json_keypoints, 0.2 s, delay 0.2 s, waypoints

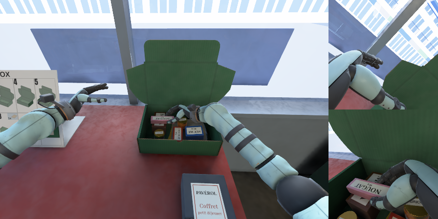R 687 5 865, -11 82 -56, 99 12 -2, 26, tips 12 17 104, 18 56 105, 3 56 105. L 652 233 1012, 32 -95 1, -95 -32 0, 81, tips 13 10 103, 17 -90 104, 3 -90 105. Base. Head 2 24. Camera 216 4 1281, 79 3 -62, 3 -100 -1
{"right": {"points": [700.1, -93.4, 932.6, 664.5, 2.4, 865.6, 710.2, 7.8, 864.9], "thumb": [11.6, 17.1, 104.4], "index": [17.6, 55.9, 104.7], "middle": [3.3, 55.5, 104.5]}, "left": {"points": [614.0, 346.4, 1011.3, 604.8, 216.6, 1011.9, 700.1, 248.9, 1012.3], "thumb": [12.5, 10.2, 102.9], "index": [17.5, -89.6, 104.0], "middle": [3.2, -90.0, 105.4]}, "base": [0.0, 0.0, 0.000], "head": [0.034, 0.418]}

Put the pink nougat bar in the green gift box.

{"right": {"points": [700.3, -93.2, 931.7, 662.1, 2.2, 864.6, 712.7, 8.2, 863.7], "thumb": [11.8, 14.0, 104.6], "index": [17.9, 58.2, 105.0], "middle": [3.3, 59.2, 104.6]}, "left": {"points": [614.2, 346.2, 1011.2, 605.0, 216.4, 1011.8, 700.3, 248.7, 1012.2], "thumb": [12.6, 10.3, 102.9], "index": [17.4, -88.9, 104.1], "middle": [3.3, -90.1, 104.8]}, "base": [0.0, 0.1, 0.000], "head": [0.036, 0.419]}
